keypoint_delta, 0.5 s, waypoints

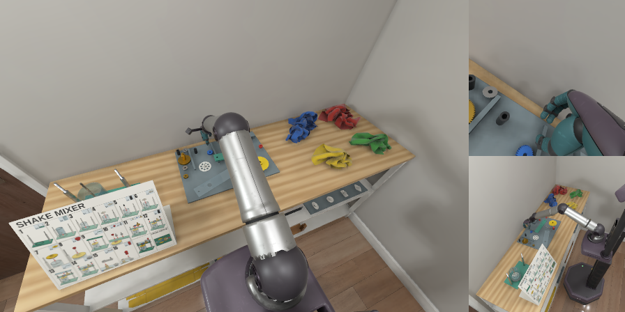R -159 759 775, 0 100 0, -34 0 94, 26, tips 15 26 124, 24 67 125, 7 68 126, -10 40 66, -21 39 59. Base. Camera 832, 0 75 66, 100 0 0

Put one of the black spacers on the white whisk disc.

R439500464502499507498499495t500500500i500500500m500500500r500500499l500500500
